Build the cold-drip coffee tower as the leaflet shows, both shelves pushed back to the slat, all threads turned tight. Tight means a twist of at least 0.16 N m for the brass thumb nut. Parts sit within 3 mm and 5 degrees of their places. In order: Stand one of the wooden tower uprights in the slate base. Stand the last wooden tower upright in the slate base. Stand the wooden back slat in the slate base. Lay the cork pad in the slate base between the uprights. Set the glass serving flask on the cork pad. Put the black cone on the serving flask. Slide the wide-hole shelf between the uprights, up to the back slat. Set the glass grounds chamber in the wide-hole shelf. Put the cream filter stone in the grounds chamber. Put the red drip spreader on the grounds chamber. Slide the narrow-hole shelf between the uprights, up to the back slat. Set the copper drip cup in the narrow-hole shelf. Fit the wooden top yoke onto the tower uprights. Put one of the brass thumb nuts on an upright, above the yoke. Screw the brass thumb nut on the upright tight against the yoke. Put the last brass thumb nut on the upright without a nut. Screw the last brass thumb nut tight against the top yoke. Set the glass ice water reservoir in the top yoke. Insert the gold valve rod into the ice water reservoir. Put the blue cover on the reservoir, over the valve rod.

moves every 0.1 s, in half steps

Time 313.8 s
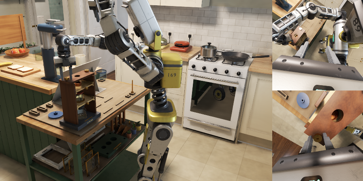C523 R402623580500600500588500548036e450580633 L461540565507582557599500487060e480551495

R500500500500392500500
R500500502500392502500
R500500500500392502500
R500500500500392500500
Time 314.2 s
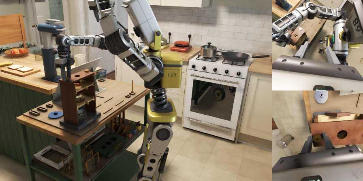C523 R402623580500600500528500596036e450580633 L461540565507582557599500487060e480551495

R500500500500400500482
R500500500500440500500
hold
R498500500500500500500
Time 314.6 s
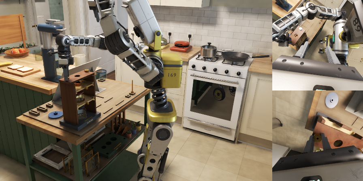C523 R402623580500600500492500600025e449581633 L461540565507582557599500487060e480551495

hold
R500500500500502500491
hold
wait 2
R498500502500532500500
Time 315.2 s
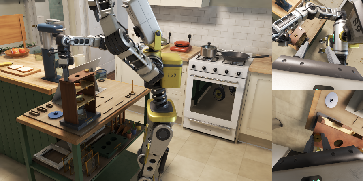C523 R402623580500600500493500600025e449581633 L461540565507582557599500487060e480551495

R498500502500562500500
R498500500500574500500
R500500500500576500500
R500500500500576500500
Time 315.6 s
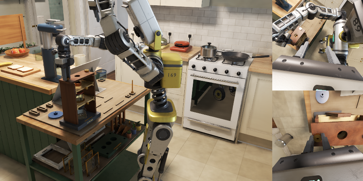C523 R402623580500600500534500594025e450580633 L461540565507582557599500487060e480551495

R500500500500572500500
R500500500500546500500
hold
hold
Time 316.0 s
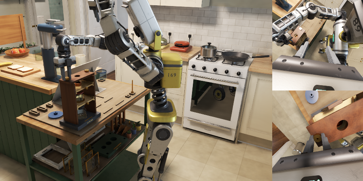C523 R402623580500600500569500572025e450580633 L461540565507582557599500487060e480551495

hold
R498500502500520500500
R498500502500538500500
R498500502500532500500
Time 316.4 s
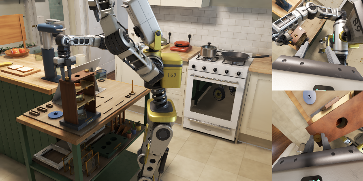C523 R402623580500600500578500562025e450580633 L461540565507582557599500487060e480551495

hold
hold
hold
R500500500500520500500
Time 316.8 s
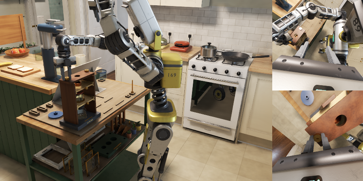C523 R402623580500600500582500558025e450580633 L461540565507582557599500487060e480551495

R500500500500538500500
R500500500500530500500
R500500502500512500500
hold
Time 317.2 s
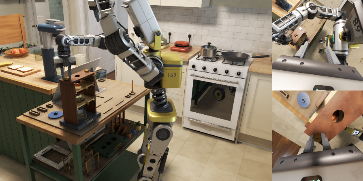C523 R402623580500600500591500541025e450580633 L461540565507582557599500487060e480551495

hold
R498500500500528500500
R500500500502554500500
R500500500502566500500
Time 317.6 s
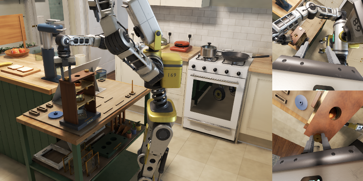C523 R402623580500600500597500523025e450580633 L461540565507582557599500487060e480551495

R500500502500562500500
R500500502500540500500
hold
hold
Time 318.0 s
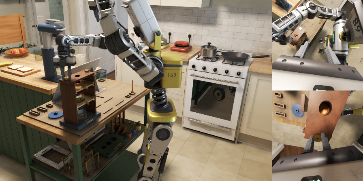C523 R402623580500600500600500493025e450579633 L461540565507582557599500487060e480551495

hold
R500500500500520500500
R500500500500538500500
R500500500500530500500
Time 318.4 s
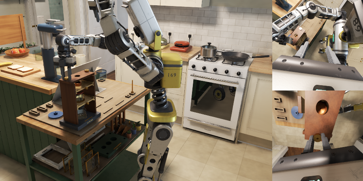C523 R402623580500600500598500479025e450579633 L461540565507582557599500487060e480551495

hold
hold
R500500500500522500500
R500500500500540500500
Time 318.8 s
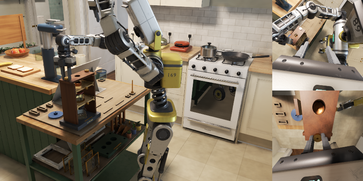C523 R402623580500600500595500469025e450579633 L461540565507582557599500487060e480551495

R500500502500530500500
hold
R498500500500502500500
hold
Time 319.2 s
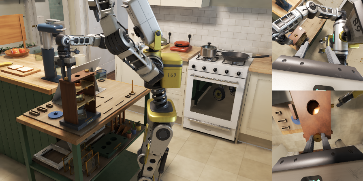C523 R402623580500600500590500456025e450579633 L461540565507582557599500487060e480551495

R500500500
hold
hold
R500500502500498500511
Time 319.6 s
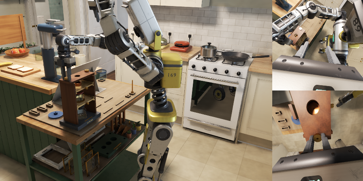C523 R402623580500600500590500456025e450579633 L461540565507582557599500487060e480551495

R500500502500488500500
R500498500502450500500
R500500498502412500500
R500500498500392500500
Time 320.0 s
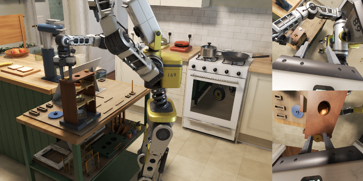C523 R402623580500600500599500489036e450579632 L461540565507582557599500487060e480551495

R500500500500386500500
R500500502500384500500
R500500500500384500500
R500500500500384500500
